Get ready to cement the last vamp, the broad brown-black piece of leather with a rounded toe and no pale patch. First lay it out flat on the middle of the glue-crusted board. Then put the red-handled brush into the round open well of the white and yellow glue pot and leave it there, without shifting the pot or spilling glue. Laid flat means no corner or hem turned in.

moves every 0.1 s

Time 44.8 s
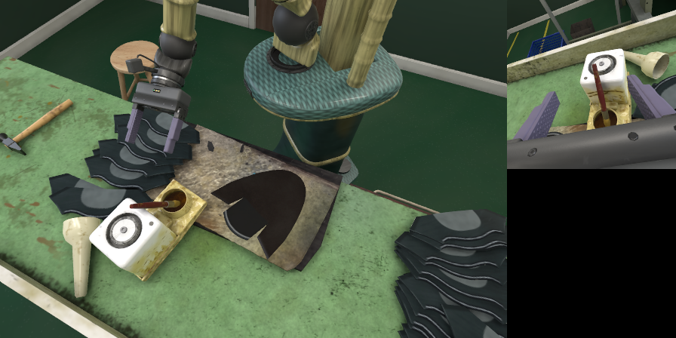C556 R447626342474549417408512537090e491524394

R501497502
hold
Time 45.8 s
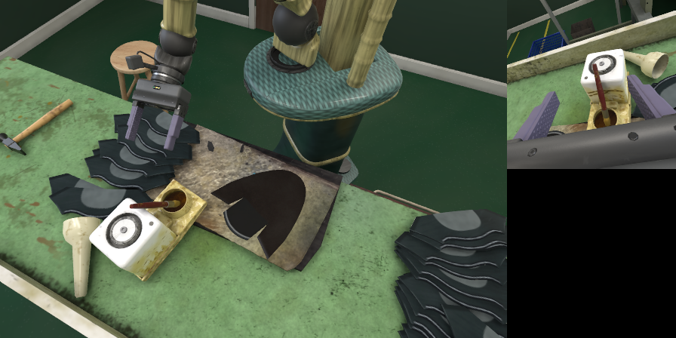C556 R448625343474549417408512536090e491523395

hold
hold
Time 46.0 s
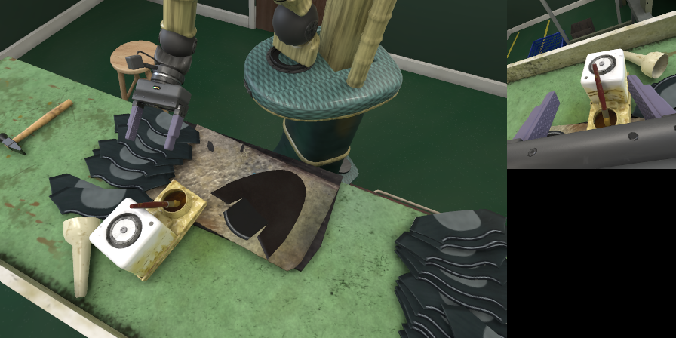C556 R448625343474549417408512536090e491523395

hold
hold
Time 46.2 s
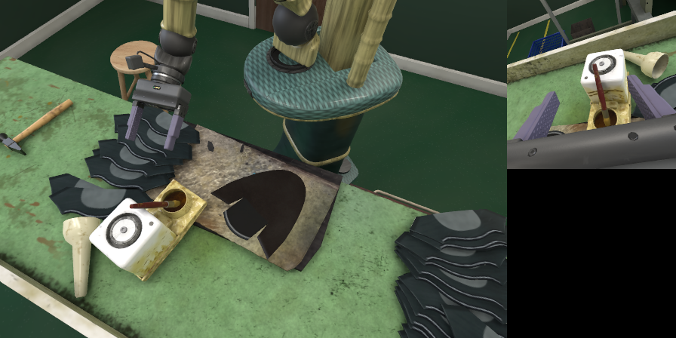C556 R448625343474549417408512536090e491523395

hold
hold
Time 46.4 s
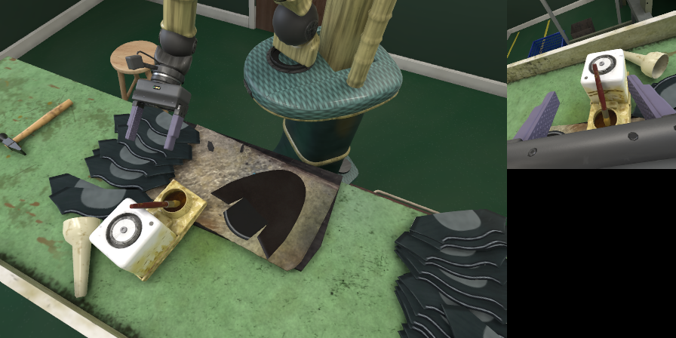C556 R448625343474549417408512536090e491523395

done
